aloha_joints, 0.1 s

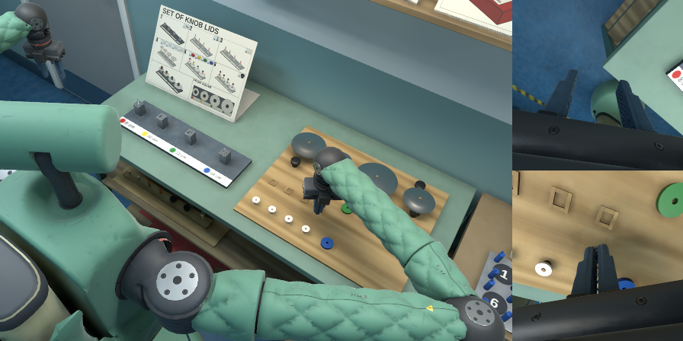R joints 95 66 -103 129 86 -82 28, 589 -300 57, 0 0 -100, 56 -83 0, 4. L joints 106 105 -94 122 93 -102 46, 450 663 183, 0 0 -100, 48 -88 0, 48. Torso joints 590. Base. Camera -149 -531 1124, 54 34 -77, 57 -82 4
[1.850, 1.838, -1.634, 2.137, 1.619, -1.780, 0.806, 0.44, 1.666, 1.155, -1.795, 2.245, 1.508, -1.437, 0.497, 0.04, 0.590, 0.000, 0.000, 0.000]

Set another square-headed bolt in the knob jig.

[1.850, 1.837, -1.634, 2.137, 1.619, -1.781, 0.806, 0.44, 1.706, 1.140, -1.766, 2.251, 1.567, -1.477, 0.562, 0.00, 0.590, 0.000, 0.000, 0.000]
